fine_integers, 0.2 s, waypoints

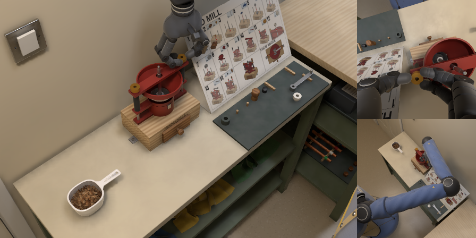R 744 -280 216, 0 0 -100, 54 84 0, 17, tips 0 -22 158, 15 16 159, -15 18 160. Base. Camera 243 515 1095, 34 -53 -78, -84 -55 0
74415,-27962,21579,-8847,-30112,49,1670,0,-2216,15776,1517,1631,15928,-1517,1777,15994,0,0,0

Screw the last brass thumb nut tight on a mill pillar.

74323,-27891,21622,-14981,-27630,40,105,0,-1508,15490,1517,1031,15729,-1517,1018,15693,3,3,-1
